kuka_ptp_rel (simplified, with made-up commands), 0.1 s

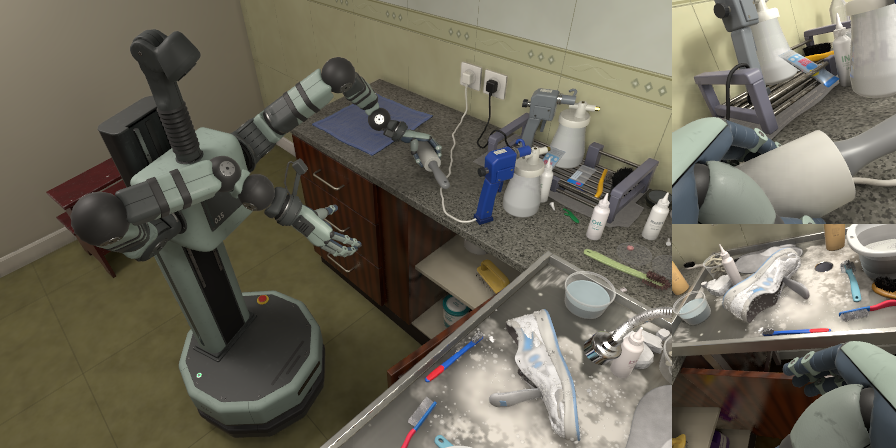R joints 145 32 66 116 50 -1 62, 507 -23 1032, 26 80 -54, 78 -51 -36, 81, tips 13 -10 103, 18 89 104, 3 90 105, -11 90 102. L joints 130 28 -61 102 -67 26 7, 472 527 833, 52 -32 -79, -73 -65 -21, 39, tips 12 -14 104, 17 -68 105, 3 -65 105, -10 -61 102. Torso joints 574. Camera 940 -646 1713, -44 60 -66, 86 51 -11

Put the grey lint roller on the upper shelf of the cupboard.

R: PTP_REL {A1 0.02, A2 -0.06, A3 0.03, A4 0.03, A5 0.03, A6 0.02, A7 0.08}
L: PTP_REL {A1 0.88, A2 -3.01, A3 2.46, A4 4.97, A5 1.21, A6 4.89, A7 -0.89}
L: GRIP(24.4)
L: SET_ring({ring_x 0.0, ring_y 1.4, ring_z -0.5})
